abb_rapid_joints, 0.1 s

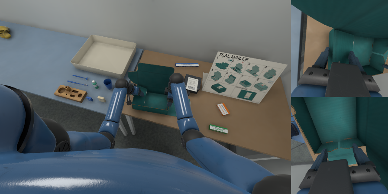R joints -19 22 76 0 -97 -73, 542 -55 886, 1 0 -100, 100 4 1, 82. L joints 3 6 91 18 -78 -5, 544 171 867, 33 -29 -90, -7 -96 28, 64. Torso joints 762. Base. Camera 92 15 1671, 48 11 -87, 22 -98 0
T_ROB_R: MoveAbsJ [-19.1,21.7,75.8,-0.1,-97.2,-72.9], vmax, fine, tool0;
T_ROB_R: g_MoveTo 81.9;
T_ROB_L: MoveAbsJ [2.8,5.5,90.8,18.2,-77.6,-4.8], vmax, fine, tool0;
T_ROB_L: g_MoveTo 63.5;
Set_torso [762.5];
Set_base [0.0,0.0,0.0];

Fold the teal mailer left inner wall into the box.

T_ROB_R: MoveAbsJ [-19.1,21.6,74.3,0.0,-96.2,-72.9], vmax, fine, tool0;
T_ROB_R: g_MoveTo 83.2;
T_ROB_L: MoveAbsJ [-1.3,3.3,90.4,9.5,-70.5,0.0], vmax, fine, tool0;
T_ROB_L: g_MoveTo 57.6;
Set_base [0.0,-0.1,0.0];
